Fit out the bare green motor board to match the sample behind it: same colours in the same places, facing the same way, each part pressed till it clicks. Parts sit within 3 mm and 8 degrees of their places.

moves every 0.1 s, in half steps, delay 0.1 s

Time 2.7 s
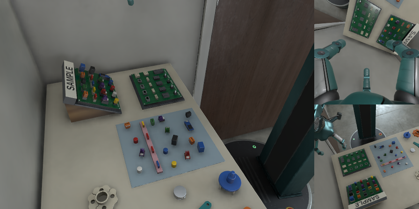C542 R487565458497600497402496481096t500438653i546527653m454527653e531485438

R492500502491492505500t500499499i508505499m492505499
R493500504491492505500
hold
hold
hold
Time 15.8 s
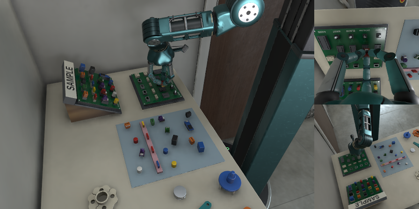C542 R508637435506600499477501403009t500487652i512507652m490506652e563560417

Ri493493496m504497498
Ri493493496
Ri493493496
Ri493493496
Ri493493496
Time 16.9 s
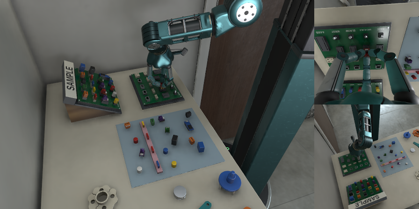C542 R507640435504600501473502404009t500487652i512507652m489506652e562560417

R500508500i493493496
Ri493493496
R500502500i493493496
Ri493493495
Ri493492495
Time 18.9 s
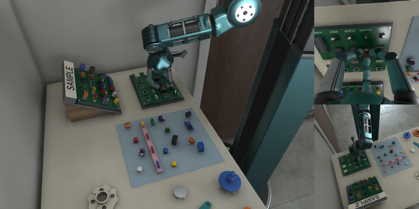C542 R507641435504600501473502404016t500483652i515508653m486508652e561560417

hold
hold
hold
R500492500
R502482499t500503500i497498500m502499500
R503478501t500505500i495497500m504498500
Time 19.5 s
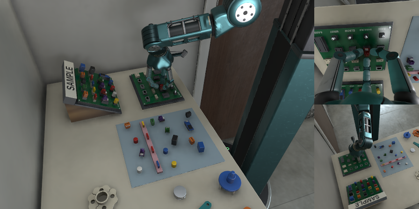C542 R507640435504600501473502404019t500482652i516509653m485509652e562560417

R503482501t500505500
Rt500505500i495497500m504497500
R502496499499500503500t500505500i495497500m504497500
Rt500505500i495497500m504497500
R503500501499500505500t500505500i495497500m505497500
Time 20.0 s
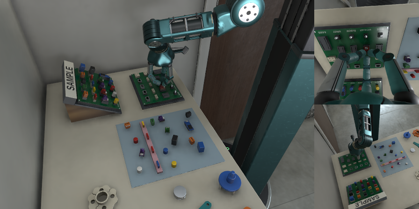C542 R507637435503600501473501404003t500491653i509505653m491505653e564560417

Rt500505500i495497500m505497500
R504500502500500504500t500501499i497499498m502499499
R501504502t500505498i493496496m506496497
R500510500t500506497i492496496
R500514500m506496497
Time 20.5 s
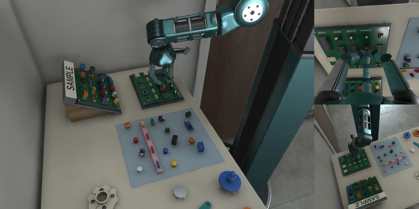C542 R508638435500600500473500404000t500493653i507504653m493504653e566560417

R500514500
R500516500
R500518500
hold
Rm505497498
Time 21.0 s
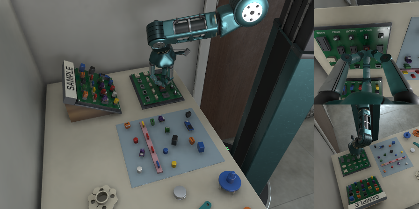C542 R508639435499600501473500404000t500493653i507504654m494504652e565560417

R500516500499500498500
Rt500505498
Rm504497498
R499512498500502500500t500504498i493496496
R497492490499510503500t500501498i496498497m501499499
R491472475500520504500t500495499i503501498m496503500
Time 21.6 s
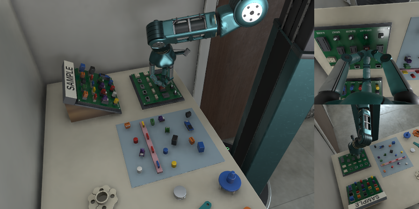C542 R508639435499600500472500404000t500492653i507504654m493504652e566560417

R480468454500540509500t500491499i507504499m493504500
R472480435500558512500t500492500m493504500
R470494427496566514500
R469498426493568516500
R470500427491566517500
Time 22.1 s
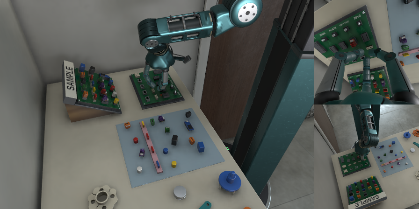C542 R502634421490599502435495424015t500483652i513508652m486508652e559560417

R468500428488566519500
R469502430485566518500t500501500m501500500
R472502431483568514500
R473500432482566505500
R477500435481566495500
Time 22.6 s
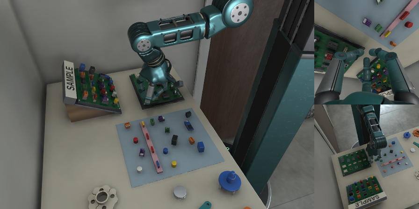C542 R493634402477597502405478480015t500484652i514508653m486508652e552559414

R481500442484560484500
R488504454487552473500
R492510470492536470500
R497514483496522472500
R498512492497510483500
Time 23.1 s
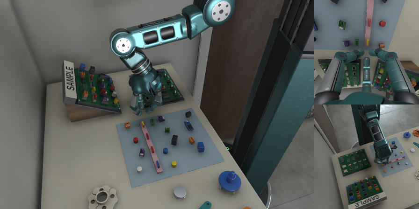C542 R491635391495600501402495518015t500484652i514508653m486508652e536556410

R499508498499504494500
hold
hold
hold
hold
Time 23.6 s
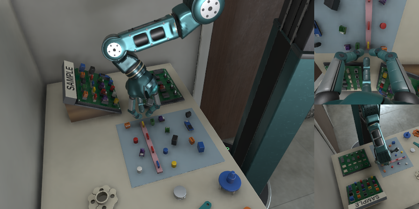C542 R491637391500600500402500521015t500484652i514508653m486508652e533555410

R497516495500502500500
R496532489500504500500
R497536490
R498532497500502500500
R498526501
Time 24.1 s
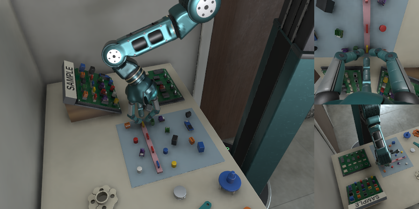C542 R491643389500600500403500523015t500484652i514508653m486508652e529553408

R501520502
hold
hold
R500500500
Rt500503500i498499500m502499500
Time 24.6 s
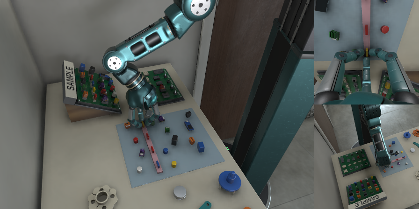C542 R491646390500600500403500524015t500484652i514508653m486508652e527552408

Rt500505500i496497500m504498500
Rt500505500m504498500
Rt500505500i495497500m504497500
Rt500505500i495497500m504497500
Rt500499500i499500500m502499500
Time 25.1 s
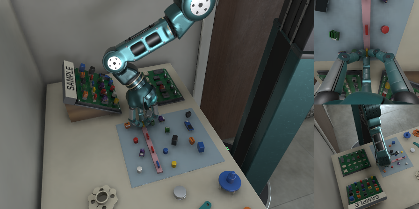C542 R490646389500600500403500523005t500490653i510506654m490506653e527552408

Rt500503498i495497497m504497497
Rt500507495i491495493m508495494
Rt500510495i488493492m511494493
hold
Rt500507497i491494495m508496496
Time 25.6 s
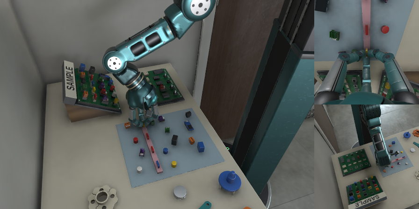C542 R490646389500600500403500523003t500491652i509505652m492505652e527552408

Rt500505498i492495496m506497497
hold
R500496500t500507496i490494494m508495495
R498474501499500505500t500513493i484490489m514492491
R499448503495500512500t500516491i480488486m518489488
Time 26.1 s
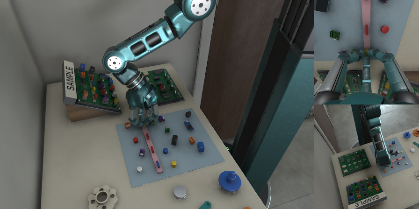C542 R490644389499600500403499523002t500491652i509505652m492505652e529553408

R500440528496498518500i480488486m518489488
R499446563499496523500t500518489i477486483m520488485
R505464589505494525500t500520488i475485481m522487483
R517484603508496526500t500522486i473484478m525486480
R530498605511498524500i473484478
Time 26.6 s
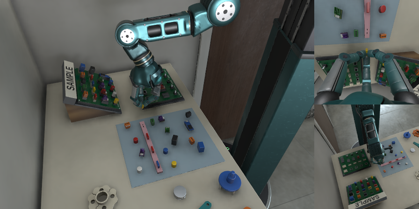C542 R492633408478598500404478520001t500492652i508505652m493504651e550559416

R538502607512502521500i473484478m524486481
R538502603512504509500i473483478
R533504599510504497500
R519512579506502483500
R507524553500502472500
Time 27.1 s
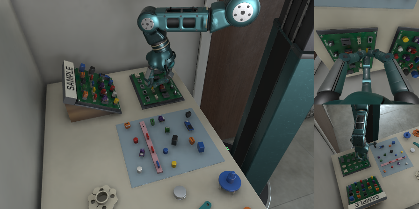C542 R499634430477597507405476520001t500492652i508505652m493504651e559560418

R500524528500502475500
R500514512
R501504502t500519488i476485481m520488485
R502500499500500500500t500515491i481487486m516491489
Ri481487486
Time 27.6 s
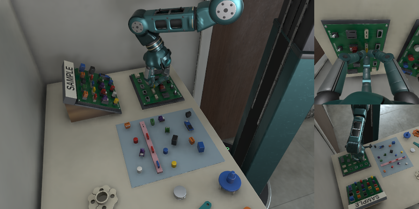C542 R500637433487599506403486521001t500491652i508505652m493504651e551559420

Ri480487486
Ri480487486
Ri480487486
R498502501499500498500i480486485
R497508502492500493500i480486485
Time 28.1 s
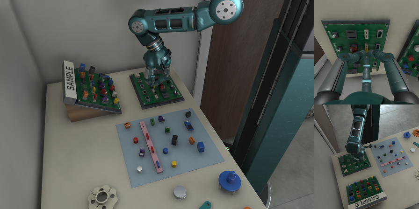C542 R499638433488599506403487521001t500491652i508505652m493504651e551559420

R493514504484498488500i480486485
R491514505488498486500i481486485
R493510504493500488500i481486485
R497508502498500492500i481486485
R500510500500500496500i481486486m516491490
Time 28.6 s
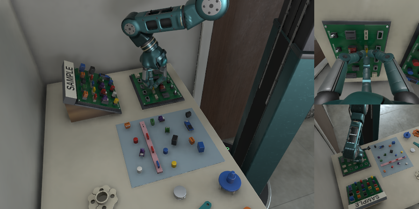C542 R498641434497600497402498521001t500491652i508505652m493504651e541557423

R502510499499500498500t501516491i481486486
R502512499t501517490i480485484m517490488
Rt501519488i477484481m520488485
R502512499t501521487i475483479m523487483
Rt501522486i474482478m524486482
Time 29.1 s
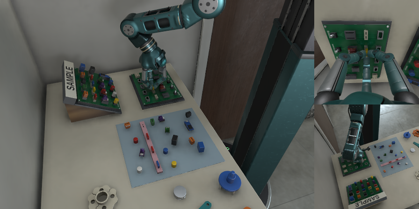C542 R498641434498600497402499521001t500492651i508505651m493504651e540557423

Rt501521486i474482478
R502510499t501521486i474482478
R502502499t501521486i474482478m523487482
R502494499t501521486i474482478
R503492498502500503500t501521486i474482478
R502490499504500507500t501521487i474482478
R504494500503500505500t501516491i481485485m516491489
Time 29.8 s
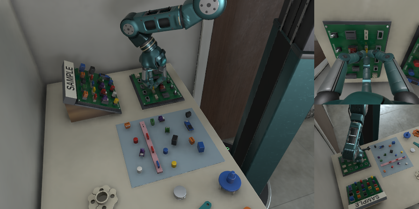C542 R498640434497600498402497521000t500492651i508505652m493504651e543558422

Rt501515491i481485486m515491490
Rt501515491i481485486
Rt501516491i481485485
Rt501516491i481485485
Rt501516491i481485485
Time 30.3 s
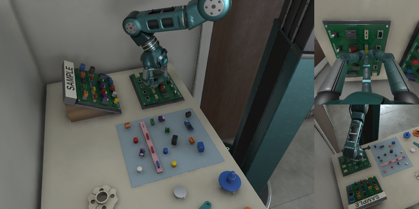C542 R498640434495600498402495521001t500491651i508505652m493504651e544558422

Rt501516491i481485485
R502502499505500497500t501516491i481485485
R501504497508500493500t501516491i481485485
R499508498506500494500t501516491i481485485
R497510499502502496500t501516491i481484485
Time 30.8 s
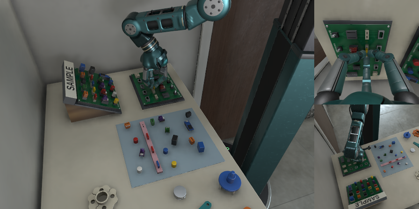C542 R499640434498600502402497521001t500491652i508505652m493504651e542558422

R498512501t501516491i481484485
R500512500t501517490i480484484m516491489
Rt501519488i477482481m519489487
Rt501521486i475481478m522488484
Rt501522486i474481477m523487483
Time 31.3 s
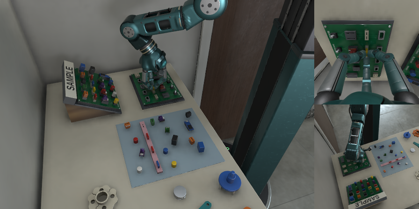C542 R499642434499600502402498522001t500492651i508505652m493504651e541557422

Rt501522486i474481477
R502508499t501521486i474481477
R502510499t501521486i474480477
R502512499t501521487i474481478
R502514499t501521487i474481478m522487484
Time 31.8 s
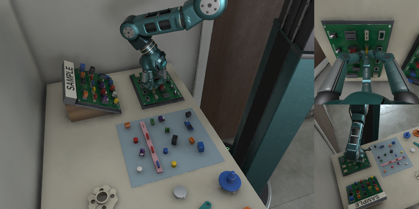C542 R498642434499600503402498522000t500492651i508505651m493504651e540557422

R502514499t501521487i474481478
R502514499t501521487i474481478
Rt501521486i475481478
Rt501521486i475481478
Rt501521486i475481478
R500508500t501521486i475481478
R500502500t501521486i475481478
R500496500t501521486i475481478
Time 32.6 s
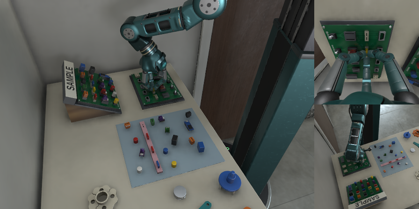C542 R498643434499600502402498522000t500492651i508505651m493504651e540557423

R500494500t501522486i475480478
Rt501522486i474480477
Rt501522486i474480477
Rt501522486i474480477m521488484
R500496500t501522485i474480476
